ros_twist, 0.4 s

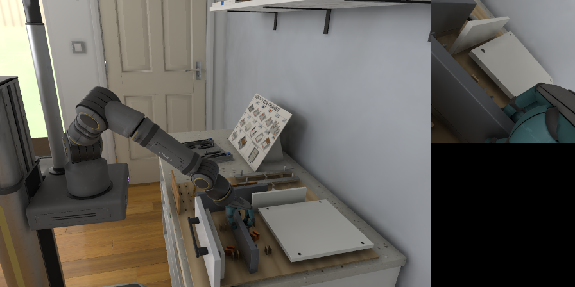R 510 -251 66, 0 0 -100, 100 1 0, 15, tips 13 26 105, 18 53 106, 4 53 105. Base. Camera 269 -963 627, 21 90 -37, 98 -22 2

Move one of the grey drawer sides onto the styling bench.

twist: {linear: {x: 0.000, y: 0.000, z: 0.000}, angular: {x: 0.00, y: 0.00, z: 0.00}}
gripper: {position: 0.000}
thumb: {thumb_x: 0.005, thumb_y: 0.030, thumb_z: -0.010}
index: {index_x: -0.002, index_y: -0.016, index_z: -0.006}
middle: {middle_x: 0.000, middle_y: -0.005, middle_z: -0.004}
cmd_vel: {linear: {x: 0.000, y: 0.000}, angular: {z: 0.000}}
